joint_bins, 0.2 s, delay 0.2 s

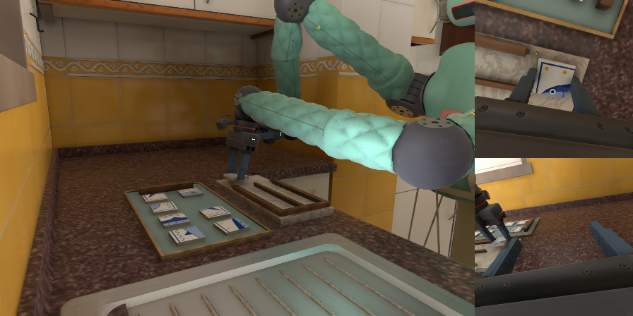R joints 123 2 134 139 -33 -117 22, 586 -508 1039, 99 12 -1, 12 -99 7, 110. L joints 80 1 -80 87 -113 99 85, 744 -276 959, 21 1 -98, 5 -100 0, 54. Torso joints 630. Camera 1122 552 1189, -41 -89 -20, -91 42 0

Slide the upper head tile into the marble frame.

128 128 128 128 128 128 128 255 127 129 127 129 127 127 128 103 128
